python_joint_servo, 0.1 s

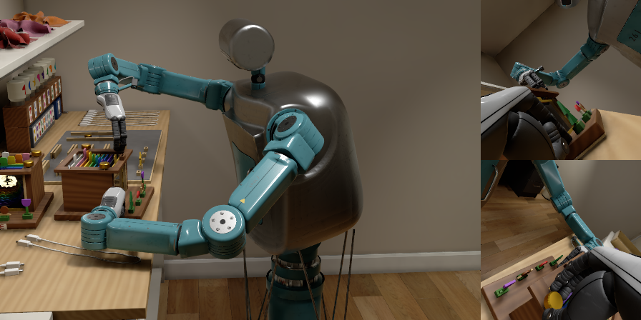R joints 113 47 -79 102 119 -74 -32, 486 -126 154, 0 -1 -100, 0 100 -1, 23, tips 15 28 124, 24 66 126, 6 66 125. L joints 66 30 -51 69 141 -82 -87, 512 66 28, -24 -73 -64, 20 60 -77, 0, tips 21 -44 81, 17 -51 125, 6 -44 75. Torso joints 178. Base. Camera 705 1598 638, -30 -91 -30, -95 31 1
right.servo_j([1.971, 0.812, -1.384, 1.786, 2.077, -1.290, -0.565])
right.gripper.move(0.023)
right.move_thumb(0.015, 0.028, 0.124)
right.move_index(0.024, 0.066, 0.126)
right.move_middle(0.006, 0.066, 0.125)
left.servo_j([1.150, 0.523, -0.890, 1.203, 2.455, -1.423, -1.525])
left.gripper.move(0.000)
left.move_thumb(0.021, -0.044, 0.081)
left.move_index(0.017, -0.051, 0.125)
left.move_middle(0.006, -0.044, 0.075)
torso.move(0.178)
base.move(0.000, 0.000, 0.000)

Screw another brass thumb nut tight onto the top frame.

right.servo_j([1.947, 0.769, -1.360, 1.713, 2.139, -1.371, -0.741])
right.gripper.move(0.022)
right.move_thumb(0.015, 0.029, 0.124)
right.move_index(0.024, 0.065, 0.125)
left.servo_j([1.147, 0.523, -0.892, 1.204, 2.451, -1.422, -1.527])
left.move_index(0.017, -0.051, 0.124)
